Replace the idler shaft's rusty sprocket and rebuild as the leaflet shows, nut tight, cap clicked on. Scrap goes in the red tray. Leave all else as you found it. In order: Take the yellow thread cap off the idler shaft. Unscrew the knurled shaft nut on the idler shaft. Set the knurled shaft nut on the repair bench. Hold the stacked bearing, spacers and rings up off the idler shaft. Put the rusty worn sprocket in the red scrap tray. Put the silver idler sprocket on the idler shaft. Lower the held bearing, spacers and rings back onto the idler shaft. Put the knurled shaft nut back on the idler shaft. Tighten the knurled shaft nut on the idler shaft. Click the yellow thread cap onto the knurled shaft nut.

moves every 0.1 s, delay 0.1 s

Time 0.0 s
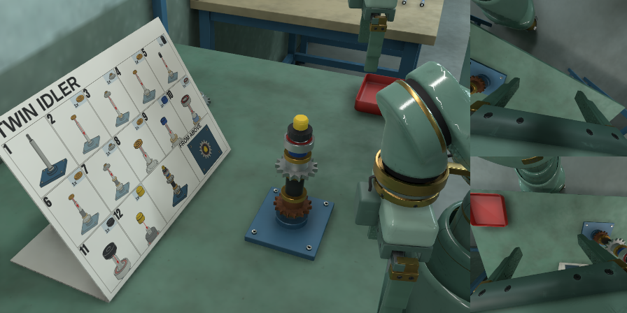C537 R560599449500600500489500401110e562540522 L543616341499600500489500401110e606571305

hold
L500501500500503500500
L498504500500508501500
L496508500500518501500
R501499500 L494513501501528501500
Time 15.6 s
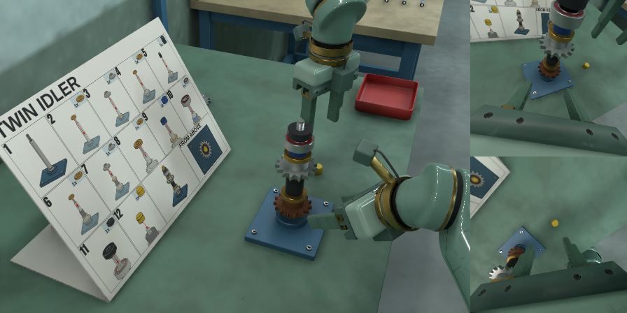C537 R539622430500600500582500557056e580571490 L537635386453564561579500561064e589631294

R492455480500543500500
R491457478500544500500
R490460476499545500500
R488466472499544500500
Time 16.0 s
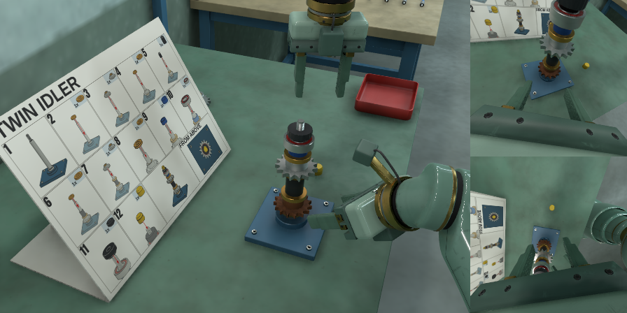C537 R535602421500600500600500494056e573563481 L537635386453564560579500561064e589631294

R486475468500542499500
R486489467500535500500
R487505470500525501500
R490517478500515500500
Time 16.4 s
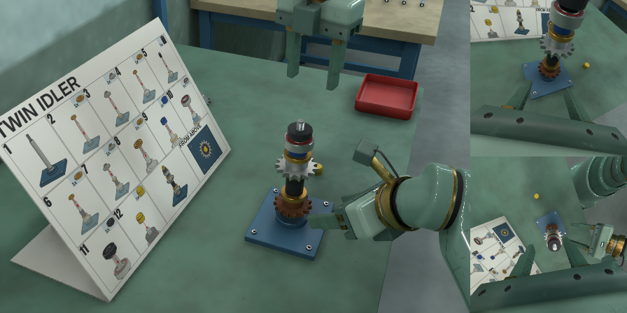C537 R529591408500600500578500437056e566558467 L537635386453564560579500561064e589631294

R494523487500508500500
R497526493
R499527498500501501500
R501524500
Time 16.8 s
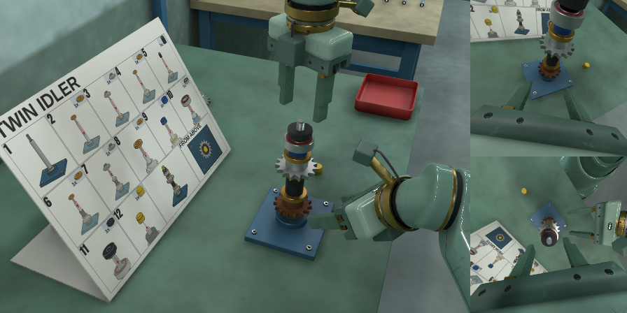C537 R526600401501600500567500425056e563565460 L537635386453564561579500561064e589631294

R501519500
R500512500
hold
R501500500500500500468
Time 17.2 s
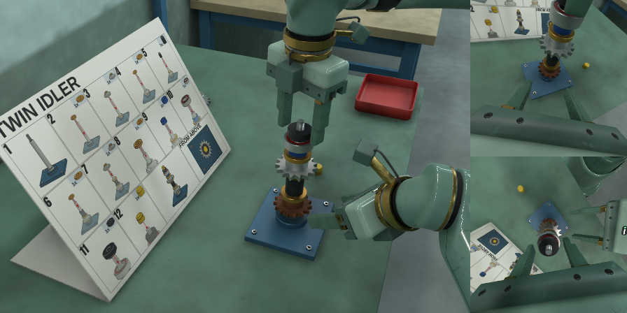C537 R526609401500600500566500425056e563571461 L537635386453564561579500561064e589631294

hold
R500500500
hold
hold
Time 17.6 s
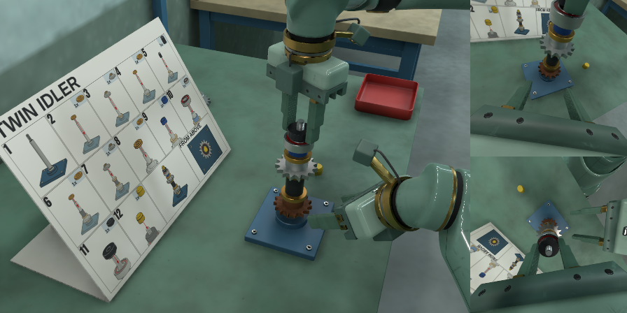C537 R526609401500600500566500425037e563571461 L537635386453564561579500561064e589631294

hold
R500500500500488500500
R500500500500474500500
R500499500500459500500
R501499501500447500500
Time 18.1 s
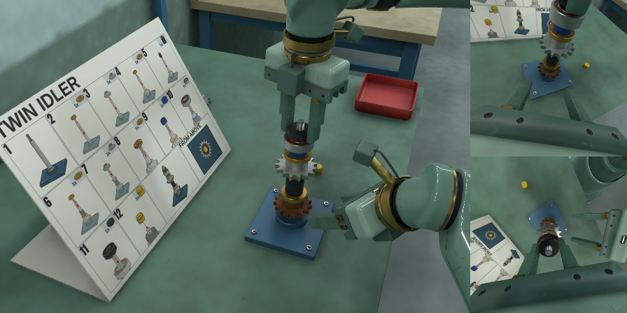C537 R526609401500600500579500439037e563570461 L537635386453564561579500561064e589631294

R501499501500441500500
R501499500500441500500
R501499500500441500500
R501499500500441500500
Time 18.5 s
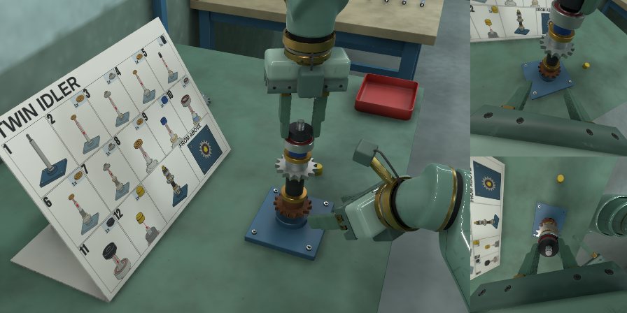C537 R526609401500600500598500518036e564564462 L537635386453564561579500561064e589631294

R501499500500441500500
R501499500500441500500
R501499500500441500500
R501499500500441500500
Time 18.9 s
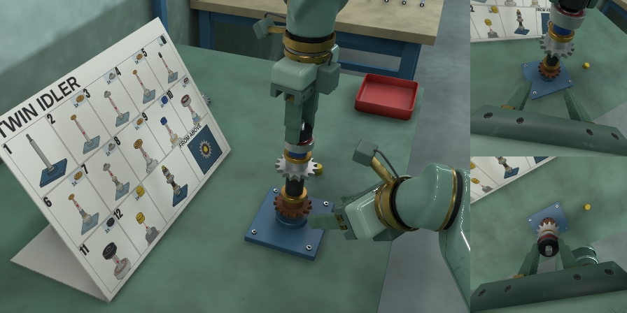C537 R526609401500600500547500588036e564558463 L537635386453564561579500561064e589631294

R501499500500441500500
R501499500500441500500e501493500
R501499500500441500500
R501499500500441500500
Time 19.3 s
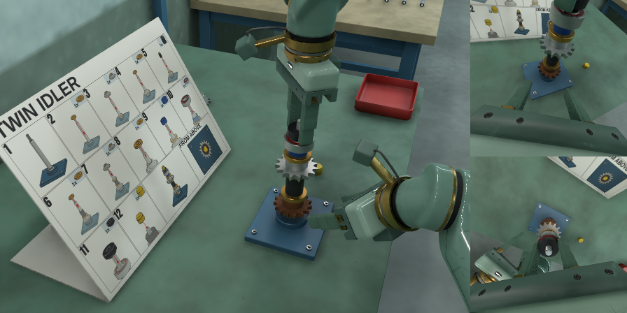C537 R526609401500600500461500592036e564554463 L537635386453564561579500561064e589631294

R501499500500441500500
R501499500500441500500
R501499500500441500500
R501499500500441500500
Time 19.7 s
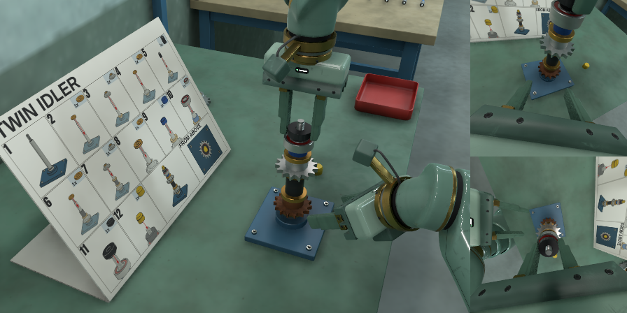C537 R526609401500600500404500527036e565550462 L537635386453564561579500561064e589631294

R501499500500441500500
R501499500500441500500
R501499500500441500500
R501499500500441500500
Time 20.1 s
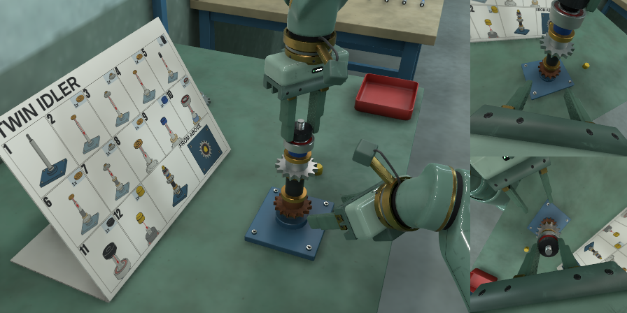C537 R526609401500600500419500441036e566546462 L537635386453564561579500561064e589631294

R500499500500441500500
R500499500500445500500e500499499
R500499500500466500500
hold
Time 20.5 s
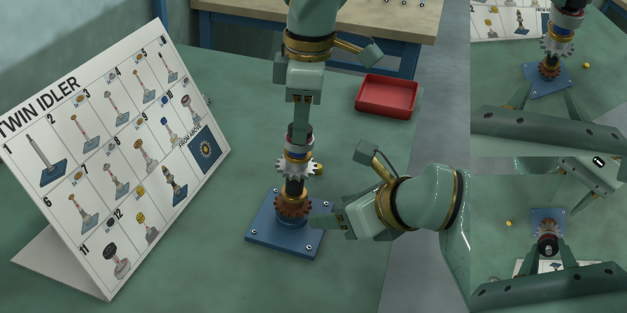C537 R526609401500600500493500400036e566544461 L537635386453564561579500561064e589631294

hold
hold
R501499500500512500518
R501499500500525500500
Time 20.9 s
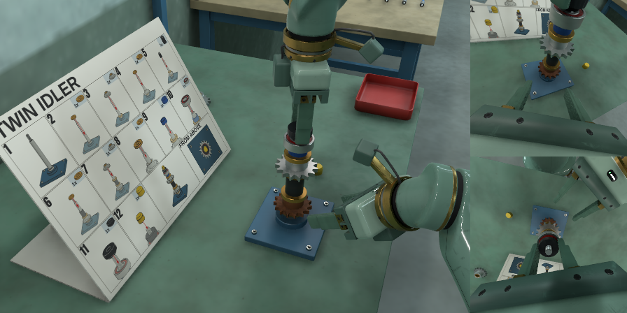C537 R526609401500600500503500400036e566544461 L537635386453564561579500561064e588631294

R501499500500540500500
R500500500500553500500
R500500500500558500500
R501500500500559500500
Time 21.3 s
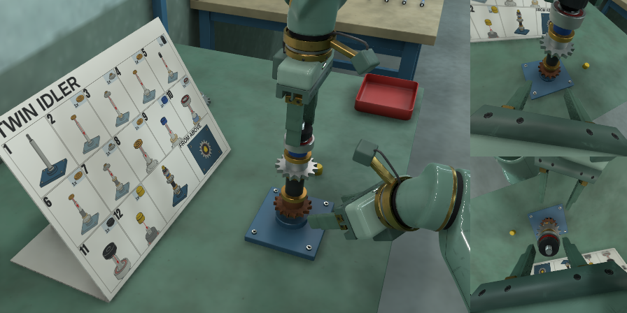C537 R526609401500600500448500415054e566546461 L537635386453564561579500561064e589631294

R501499500500559500500
R501499500500559500500
R500500501500559500500
R500500500500559500500
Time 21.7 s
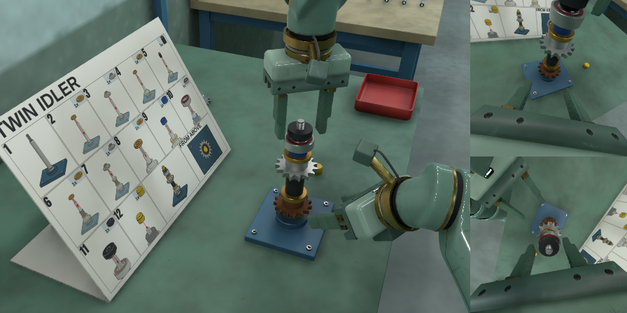C537 R526609401500600500401500488054e565548462 L537635386453564561579500561064e589631294

R500500500500559500500e499510502
R501500500500559500500
R501499500500559500500
R501499500501559500500
